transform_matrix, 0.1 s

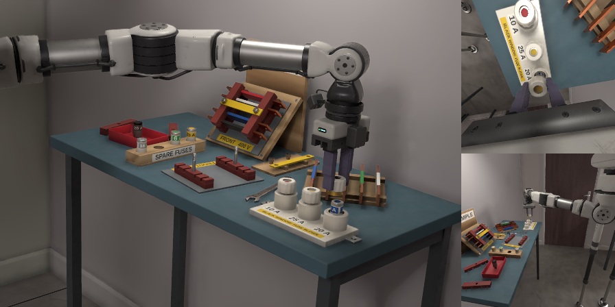R 563 -615 104, -1 0 -100, 94 -33 -1, 33. Camera -738 -1014 573, 86 41 -30, 44 -89 5
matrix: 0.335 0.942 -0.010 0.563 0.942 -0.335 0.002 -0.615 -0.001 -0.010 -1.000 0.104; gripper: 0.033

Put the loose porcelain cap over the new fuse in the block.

matrix: 0.298 0.955 -0.006 0.564 0.954 -0.298 -0.005 -0.621 -0.007 -0.004 -1.000 0.097; gripper: 0.000
